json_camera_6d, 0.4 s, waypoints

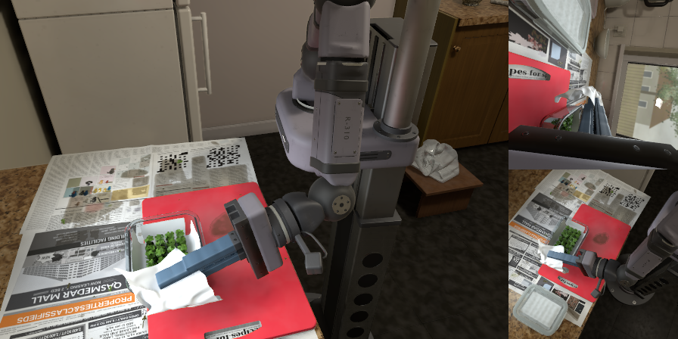R -125 160 590, -89 42 -15, -25 -75 -62, 2. Camera 570, 0 -81 -58
{"arm": {"position": [-0.125, 0.160, 0.590], "rotation": [0.376, 0.515, -0.770, -0.247, -0.745, -0.620], "gripper": 0.002}}

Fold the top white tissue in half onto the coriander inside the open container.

{"arm": {"position": [-0.125, 0.161, 0.589], "rotation": [0.392, 0.511, -0.765, -0.245, -0.743, -0.622], "gripper": 0.004}}
